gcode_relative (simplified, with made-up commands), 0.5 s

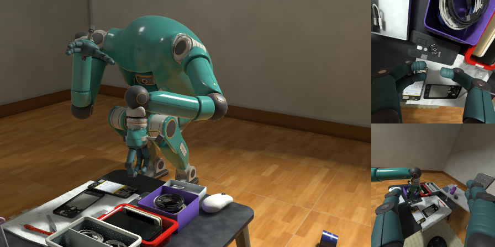R 537 72 410, 61 78 -12, 77 -55 34, 126, tips 0 -75 146, 12 74 147, -12 74 147. L 666 368 91, 15 9 -98, 94 29 17, 23, tips 0 21 130, 12 -20 131, -12 -19 130. Camera 1520 1090 610, -80 -52 -30, -54 84 1

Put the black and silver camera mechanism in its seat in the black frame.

T1 G91 G1 X0.0 Y0.1 Z0.0
T2 G91 G1 X3.9 Y19.1 Z-19.7 A-4.2 B7.5 C11.4 S23.6
